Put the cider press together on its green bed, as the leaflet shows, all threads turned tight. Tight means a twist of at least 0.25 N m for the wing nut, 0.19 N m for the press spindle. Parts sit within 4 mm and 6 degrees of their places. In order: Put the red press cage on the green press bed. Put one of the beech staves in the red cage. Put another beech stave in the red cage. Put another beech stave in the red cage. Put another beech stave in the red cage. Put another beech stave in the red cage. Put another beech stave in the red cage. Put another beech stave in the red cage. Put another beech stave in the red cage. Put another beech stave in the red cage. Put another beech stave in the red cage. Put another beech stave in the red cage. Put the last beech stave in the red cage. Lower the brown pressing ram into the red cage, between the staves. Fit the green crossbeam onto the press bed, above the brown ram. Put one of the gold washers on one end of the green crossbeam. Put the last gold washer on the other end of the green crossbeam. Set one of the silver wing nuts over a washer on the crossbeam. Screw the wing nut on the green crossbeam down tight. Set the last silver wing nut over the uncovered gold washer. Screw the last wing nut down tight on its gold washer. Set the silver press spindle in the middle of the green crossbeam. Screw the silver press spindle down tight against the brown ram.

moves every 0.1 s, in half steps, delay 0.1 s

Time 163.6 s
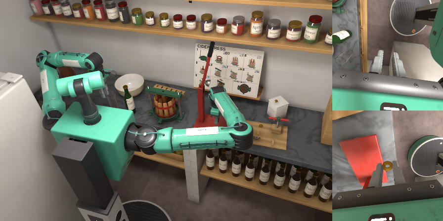C542 R541798552500600502462501407022e556730460 L393737554500600501454501411021e311700597

R376464541502500501500e495468582
R375464545502500501500e489466597
R377466549e481464607
R377470552e474462613
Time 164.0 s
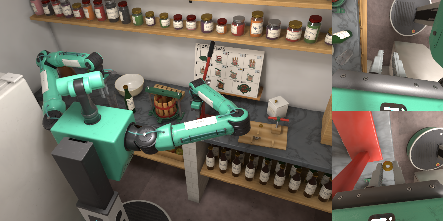C542 R515790561500600502463502407022e555724477 L393737554500600501454501411021e312700597

R382470556e465462614
R384468560e456464617 L497498498
R387470562e446468617
R388472568e440474615
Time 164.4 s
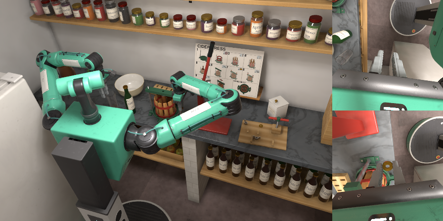C542 R491784573500600502463502407022e548715501 L393737554500600501454501411021e312699597

R391472573501500498500e427472615
R396472579
R403474584500498500500
R408474591
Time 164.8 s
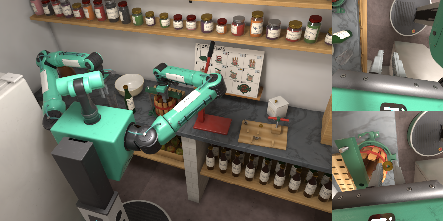C542 R469779589501600502463502407022e534709524 L393737554500600501454501411021e312699597

R416476597500500500500
R426476597e406498579
R439480592500500500500e410502567
R457484573e429506549
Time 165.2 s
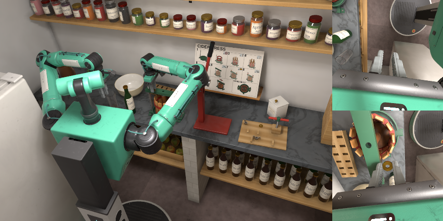C542 R451774610501600500463500407022e515708543 L392737554500600501454501411021e312699597

R474488551e449506534
R491492525502500501500
R500496507
hold
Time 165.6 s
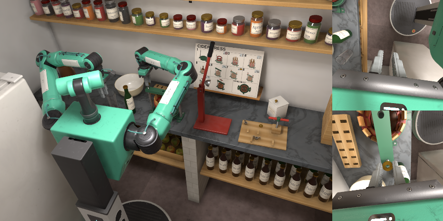C542 R444771622500600500463500407022e504709551 L392737554501600501454501411021e312699597

hold
hold
hold
R504498495
R505498496
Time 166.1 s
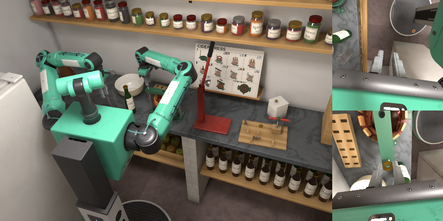C542 R444771622500600500463500407022e504709551 L392737554501600501454501411021e312699597

R505498496
hold
hold
hold
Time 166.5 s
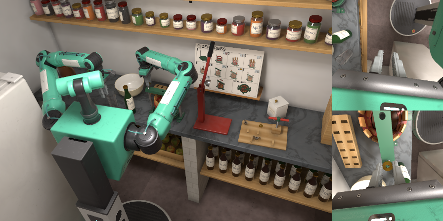C542 R445771622500600500463500407022e504709551 L392737554501600501454501411021e312699597

R497500498
R494504498
R494506498
R494508498
R493508500
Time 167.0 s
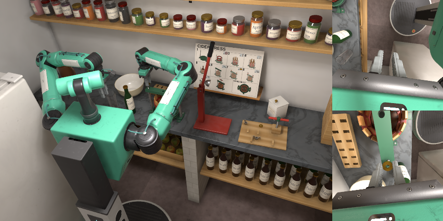C542 R444772622500600500463500407022e504709551 L392737554501600501454501411021e312699597

R493508500
R496508499
R497508498
R500508497
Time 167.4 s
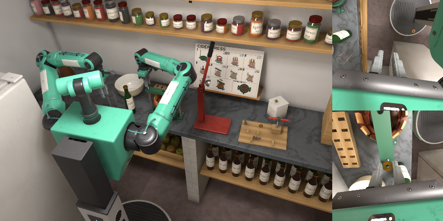C542 R442774622500600500463500407022e503710552 L392737554501600501454501411021e312699597

R500508497
R502510497
R501510496
R500510497
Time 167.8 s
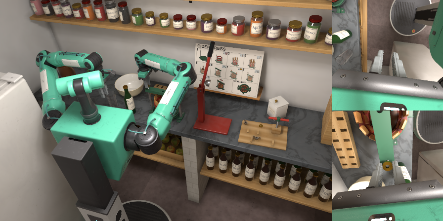C542 R442776622500600500463500407022e503712552 L392737554501600501454501411021e312699597

R500508497
R500508497
R500510497
R500508497
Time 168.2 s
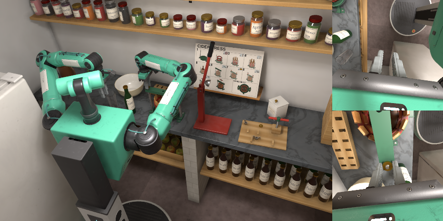C542 R442779622500600500463500407022e503713553 L392737554501600501454501411021e312699597

R500504497
hold
hold
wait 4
R500498497500500500513
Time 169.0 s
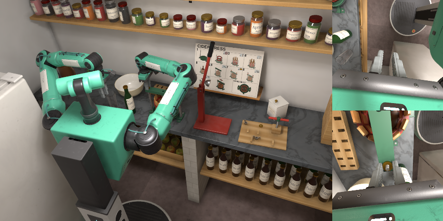C542 R442780622500600500463500407022e503713553 L392737554501600501454501411021e312699597

hold
hold
hold
R501494496
R501472496
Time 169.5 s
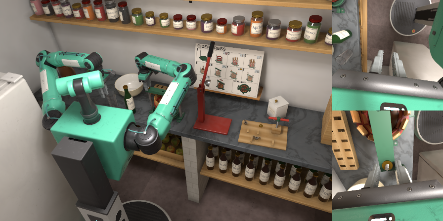C542 R442780622500600500463500407035e503713553 L392737554501600501454501411021e312699597

R504450491500504500500
R513440473500518500500
R525440448502536501506
R540442425502552501500
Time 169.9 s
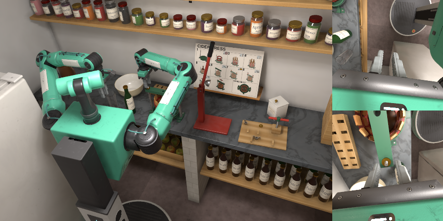C542 R443772620500600500458500409035e505709551 L392737555501600501454501411021e312699597

R552446406502562501500e568450431
R558456398502568501500
R558464395500570503500
R562478396498570503500
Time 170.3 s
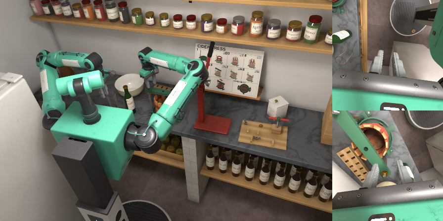C542 R452761602499600502425501434041e518699536 L392737554501600501454501411021e312699597

R568488398496572502500
R577500400497572500500e564490403
R581508404497570500500e565500396
R586518407498568503500e564516393
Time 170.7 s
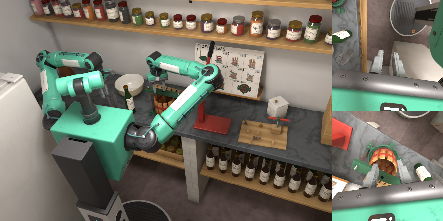C542 R466759581499600502402499479041e533695516 L392737554501600501454501411021e312699597

R591526414496568502500
R598534424497568500500
R602542432496566499500
R607546443496562499500
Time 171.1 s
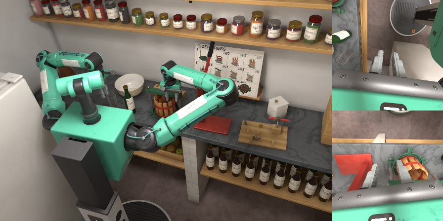C542 R485764564498600502404497528041e546701493 L393737554501600501454501411021e312699597

R608550452496558499500e532556406
R610552461497556500500e523556414
R612554470498554499500e518560423
R614556476497552498500e514562435
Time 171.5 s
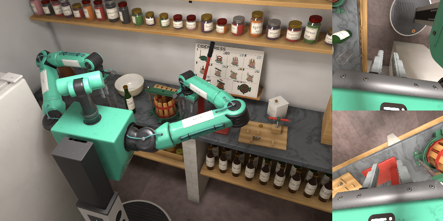C542 R507775553497600501425497566041e553713472 L393737554500600501454501411021e312700597

R615558482497548498500
R613556491497546498500
R614556496500544497500
R614556502500542497500
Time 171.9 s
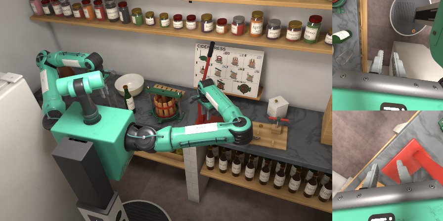C542 R531787550497600500452499588041e555725460 L393737554500600501454501411021e312700597

R616556506500540497500
R614556512500540497500
R613554516500538497500
R614552519500536497500
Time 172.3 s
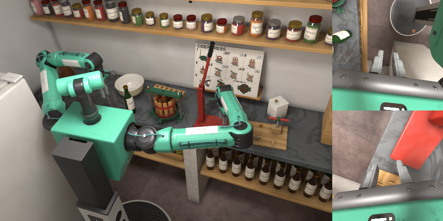C542 R555799551497600500481499598041e555728459 L393737554500600501454501411021e311700597

R614552522500534497500
R613552526500532497500
R612550531500532497500
R613550534501532496500
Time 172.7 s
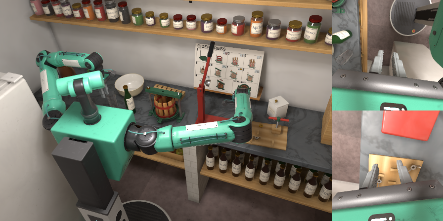C542 R579810555498600500506501600041e556730469 L393737554500600501454501411021e311700597

R612548535501530496500
R604546535501528496500
R593540533501524496500
R571530526501518496500
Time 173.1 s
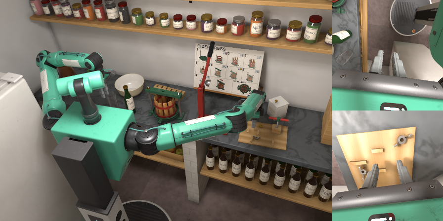C542 R603821561498600500528501596041e554735488 L393737554500600501454501411021e311699597

R545520520500512497500
R521508509
hold
R497496500501500498500
